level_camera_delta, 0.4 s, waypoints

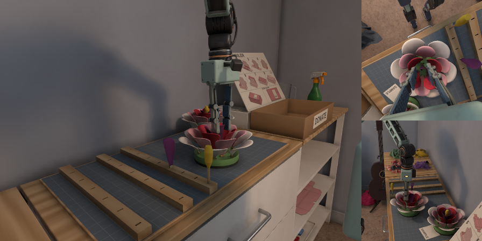R 112 182 663, 2 100 -3, -82 0 -57, 33. Base. Camera 1108, -1 25 97, 100 3 0

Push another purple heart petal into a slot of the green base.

R501510495504500500499 B500500500
